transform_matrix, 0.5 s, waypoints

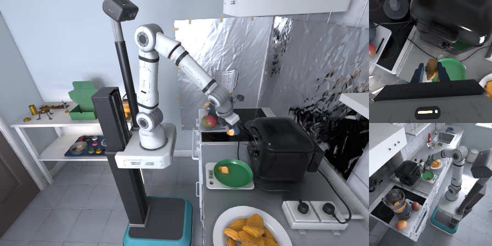R 490 -85 220, 38 23 -89, 52 -85 0, 33. Base. Camera 331 -857 736, -9 85 -52, 100 7 -5
matrix: 0.762 0.521 0.383 0.490 0.468 -0.853 0.230 -0.085 0.447 0.004 -0.895 0.220; gripper: 0.033
base: 0.000 0.000 0.000

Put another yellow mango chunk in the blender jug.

matrix: 0.624 0.667 0.407 0.491 0.546 -0.745 0.383 0.078 0.559 -0.017 -0.829 0.330; gripper: 0.032
